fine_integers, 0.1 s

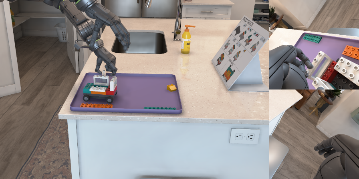R 575 -82 340, 0 0 -100, 100 0 0, 81, tips 13 -10 103, 18 89 104, 3 90 105, -11 90 102, -24 88 86. L 474 285 102, 0 0 -100, -95 32 0, 26, tips 15 -12 91, 13 -65 92, 5 -37 62, -8 -34 55, -18 -33 50. Base. Camera 779 -954 588, -14 91 -40, 99 15 1
57504,-8182,33956,22217,22208,-30,8060,1255,-1036,10329,1774,8899,10427,331,8962,10528,-1054,8990,10218,-2366,8784,8576,47418,28543,10209,18274,-25535,-66,2596,1481,-1246,9117,1308,-6536,9225,538,-3666,6247,-842,-3361,5518,-1777,-3269,4985,0,0,0

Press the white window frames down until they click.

57568,-8155,33888,22219,22218,-36,8060,1252,-1034,10330,1776,8898,10428,330,8961,10529,-1056,8989,10218,-2368,8783,8577,47427,28579,10243,18276,-25529,-80,2451,1387,-1330,9064,1283,-6463,9194,539,-3668,6257,-843,-3358,5534,-1755,-3271,4998,2,12,3
